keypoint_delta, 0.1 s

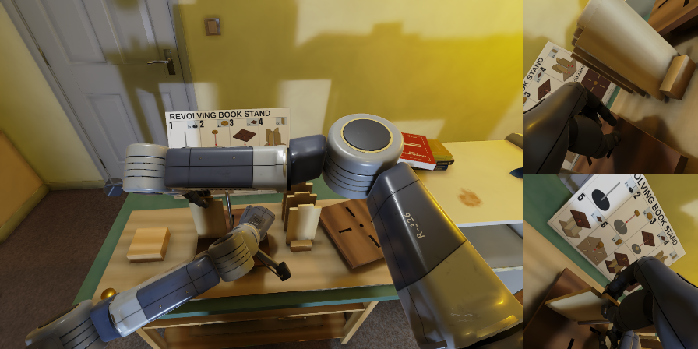R -139 415 395, 23 97 7, -6 -5 100, 2, tips 14 38 124, 22 54 125, 8 55 125, -10 43 56, -22 42 51. L -2 544 403, -7 91 41, -48 33 -81, 0, tips 14 -36 124, 16 -59 125, 6 -44 74, -10 -40 66, -21 -39 60. Base. Camera 607, 0 64 77, 100 0 0

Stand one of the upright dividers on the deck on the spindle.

R500509501501501503501501494t505528486i498484493m498488493r500500500l500500500 L500503501497502496501499503t502503501i500499500m500500501r500500501l499501500 B500500500
